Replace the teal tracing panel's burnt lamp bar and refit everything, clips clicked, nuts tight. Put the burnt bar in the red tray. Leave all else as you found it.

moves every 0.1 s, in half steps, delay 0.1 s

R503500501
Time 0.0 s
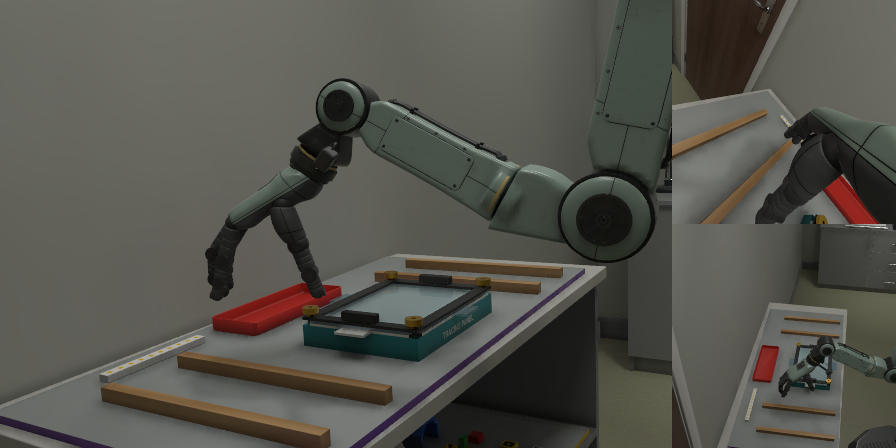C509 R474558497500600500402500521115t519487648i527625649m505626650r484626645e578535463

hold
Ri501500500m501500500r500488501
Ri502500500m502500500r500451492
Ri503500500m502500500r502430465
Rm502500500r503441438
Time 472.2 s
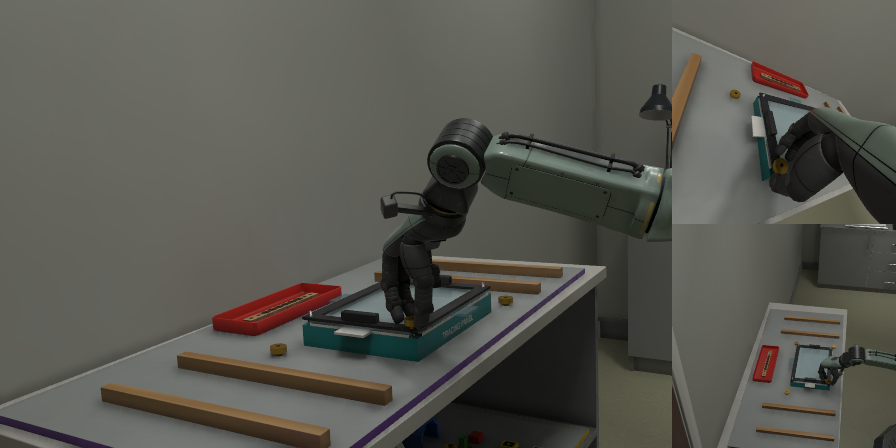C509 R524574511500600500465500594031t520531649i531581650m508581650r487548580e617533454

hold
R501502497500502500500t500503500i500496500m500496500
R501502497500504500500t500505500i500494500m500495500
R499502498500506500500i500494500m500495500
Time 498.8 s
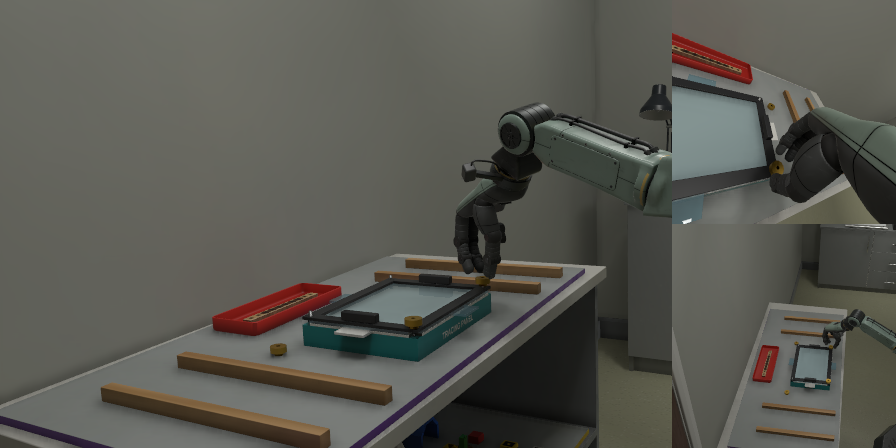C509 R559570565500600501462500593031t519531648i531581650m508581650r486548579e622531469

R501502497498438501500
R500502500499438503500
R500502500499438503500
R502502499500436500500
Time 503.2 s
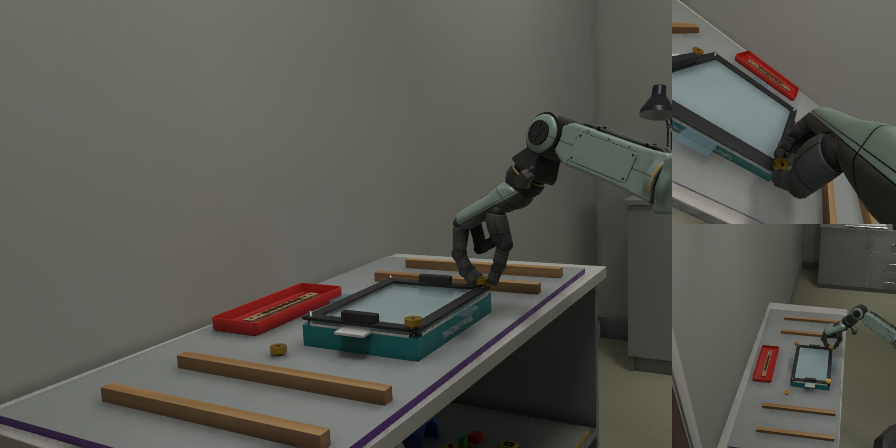C509 R559574566500600499424500565015t518538648i531573650m508573649r486551568e625530474

R496500495502560499500
R496500495501560497500
R496500495501560497500
R497500497501560497500
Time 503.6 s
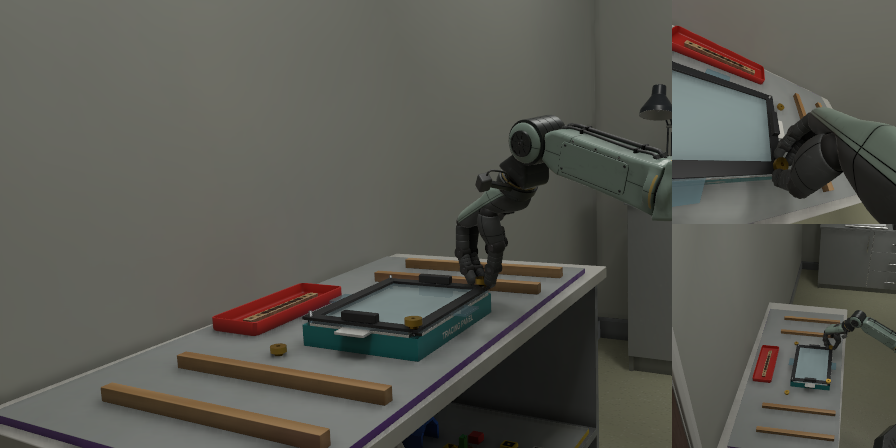C509 R559574566499600500461500592015t518539648i531573650m508573649r486551568e624532468

R497500497499562498500
R497500497499564498500
R495500497499566498500
R495500497499570498500
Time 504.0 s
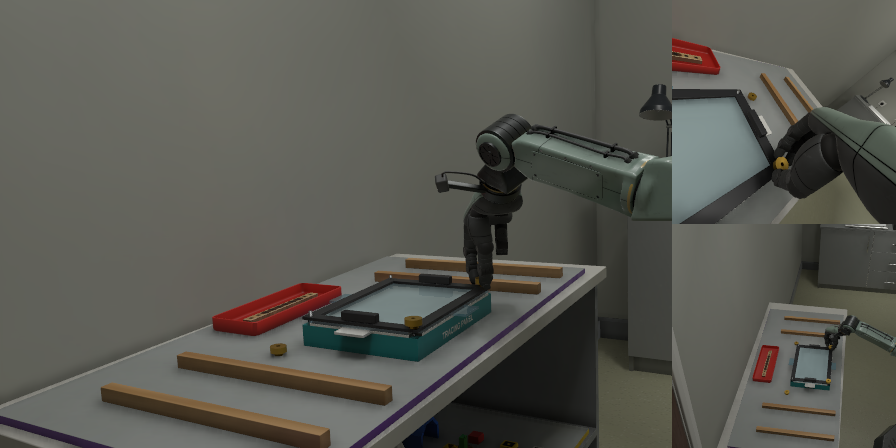C509 R559574566499600500508500600015t519539648i531573650m508573649r486551568e619530469

R497500497499574498500
R495500497499578498500
R496500499499578496500
R497498499499578496500t504515496i498491497r500501500
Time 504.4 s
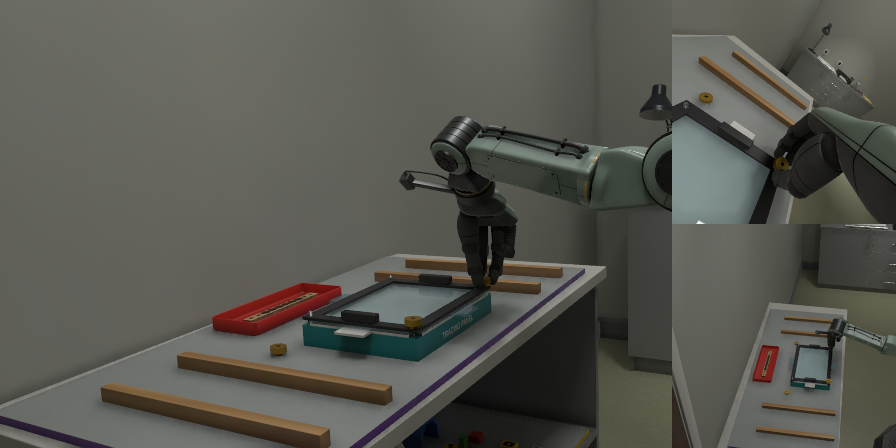C509 R559574566499600501561500579015t519539648i531573650m508573649r486551568e608525476

R497498499499566498500
R497498499497536499500
hold
hold
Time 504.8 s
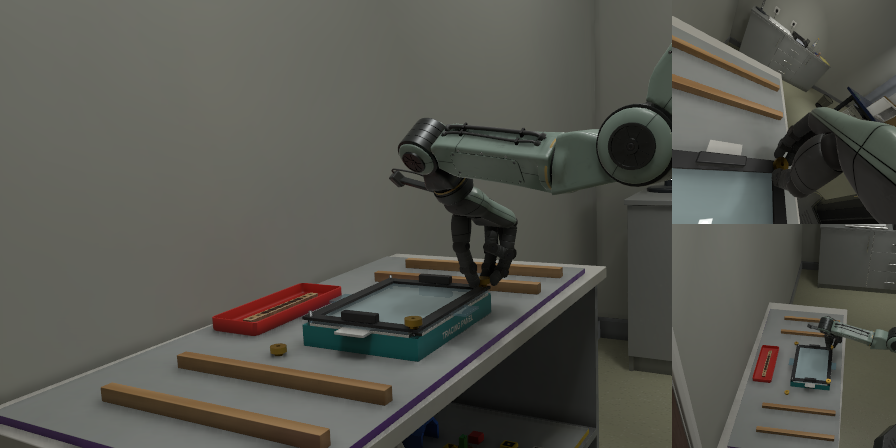C509 R559574566499600500586500550015t519539648i530573650m508573649r486552568e597517485

R497498497499498498500t503513496i499492497m500494497
Rt501505499i499497499m500498499
R497498499500494500500t499500500i499500500m500501500
R497498499500490500500t500499500i499500500
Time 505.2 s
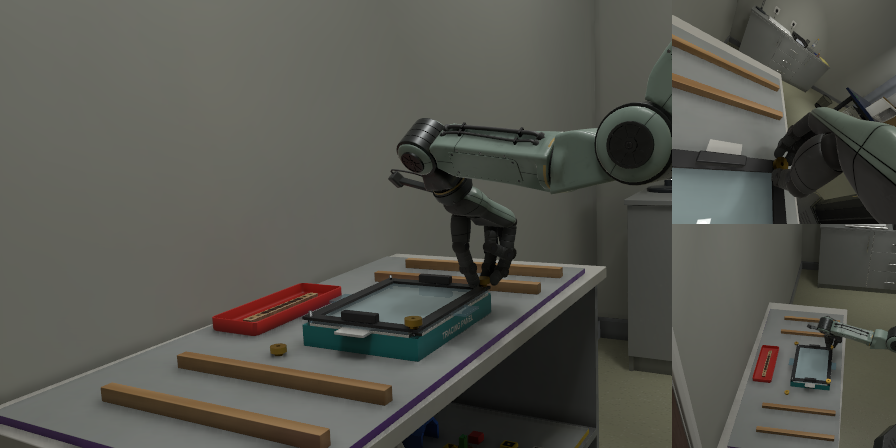C509 R559574566500600500586500551016t519538648i531574650m508574649r486552568e597517485

R499496498500480500500t500499500i500500499
R499494496500466500500t500499500i500500499m500501500
R499492496500448500500t500498500i500502500m500502500
R499490496500432500500t500494500i500507500m500506499r500499502
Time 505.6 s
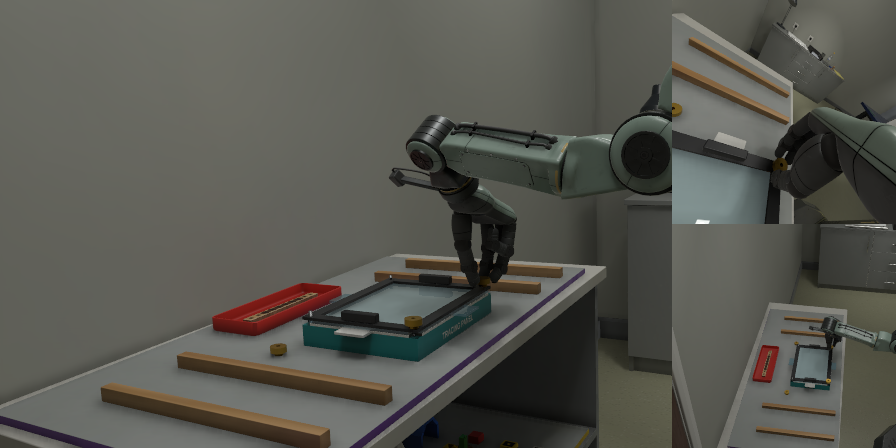C509 R558573566500600500573500568020t519537648i530575650m507576650r486552568e600520482

R501488496500424500500t500495500m501506499r500498506
R503488495500424500500m501504500r500499506
R503492497501426502500i500501500r500499507
R501500497501428502500r500499506
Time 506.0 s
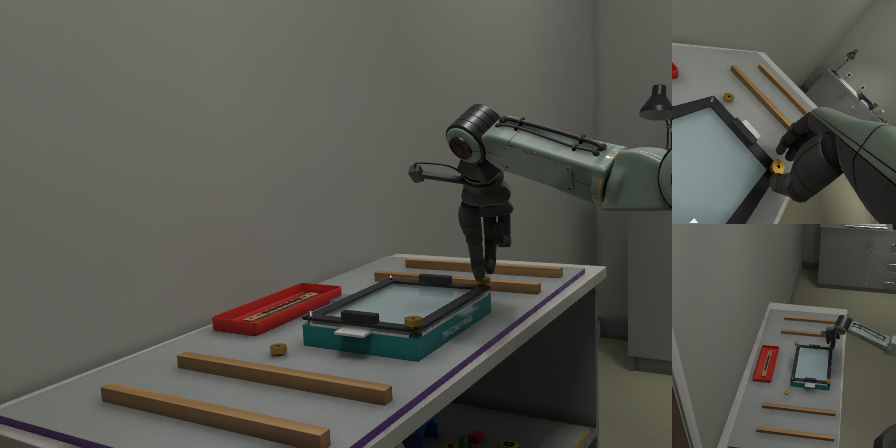C509 R558570565501600499525501597031t519532648i530582650m508582649r486550573e612527473

R501502497503432501500
R501502497501436502500r500499503
R503502497501436502500
R502502499501438502500
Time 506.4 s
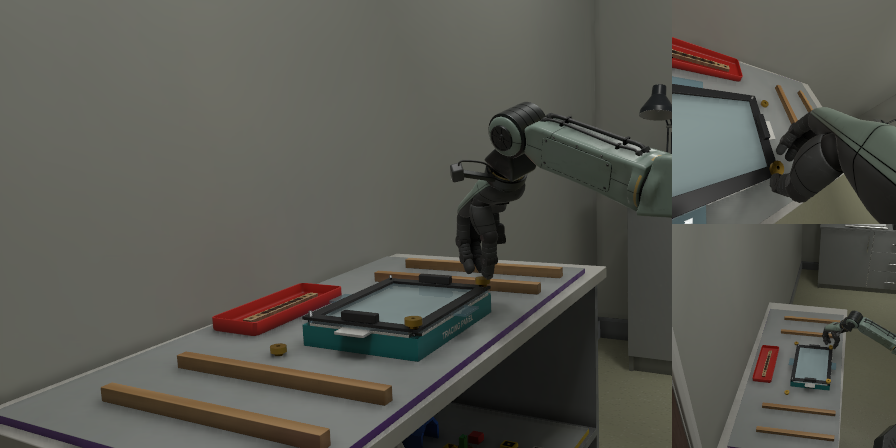C509 R558570565501600500474500597031t519531648i530581650m508582650r486549579e621531469

R501504497500440500500
R501504497498440501500
R501502497499438503500
R502502499499438503500
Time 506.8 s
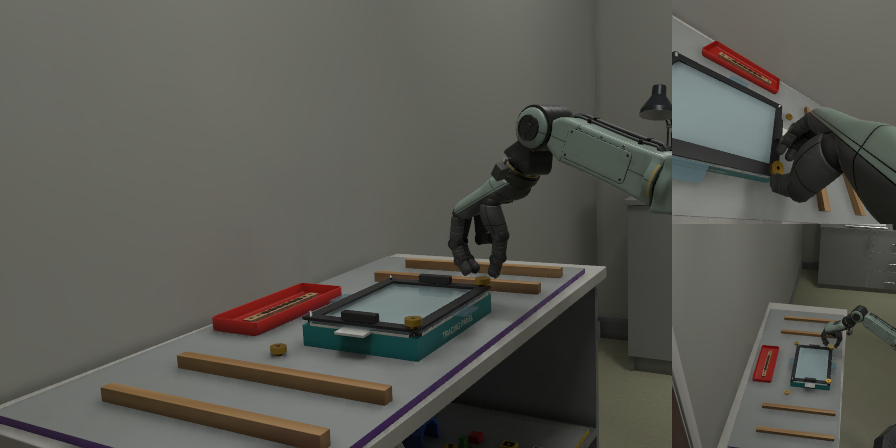C509 R559570565501600500433500574031t519531648i530581650m508582650r486548580e624531471

R502502499498436501500
R502502499498434501500
R502502499498430501500
R501502497498428501500
